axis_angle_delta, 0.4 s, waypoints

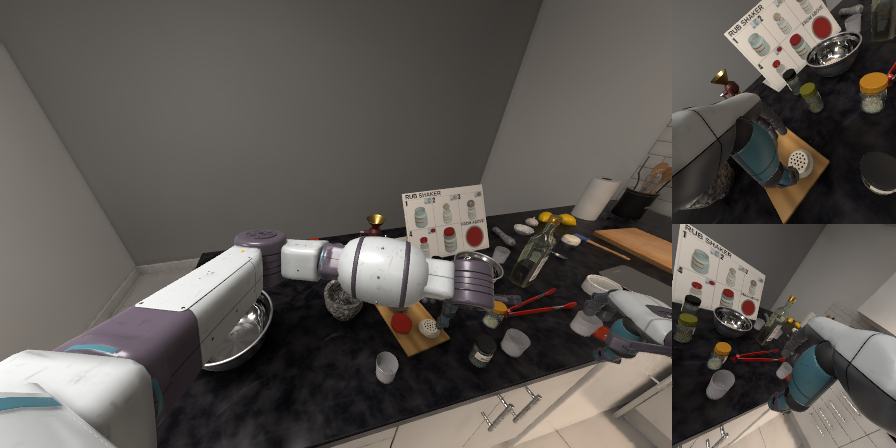R 608 -381 1116, 33 -9 -94, 93 -15 34, 73, tips 21 11 154, 30 105 155, 6 104 155. L 639 -78 1009, 1 0 -100, -95 -31 -1, 65, tips 22 -15 153, 30 -101 155, 6 -101 155. Base. Camera 135 32 1554, 80 31 -51, 37 -93 0

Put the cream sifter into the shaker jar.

right position: -0.3 -1.8 0.1; rotation: -0.94 -0.16 0.31 1.6; gripper: 7.3; thumb: 0.0 0.0 0.0; index: 0.0 0.0 0.0; middle: 0.0 0.0 0.0
left position: 0.1 -1.6 -0.1; rotation: 0.20 0.39 -0.90 0.8; gripper: 6.5; thumb: 0.0 0.0 0.0; index: 0.0 0.0 0.0; middle: 0.0 0.0 0.0
base: 0.0 0.0 0.0
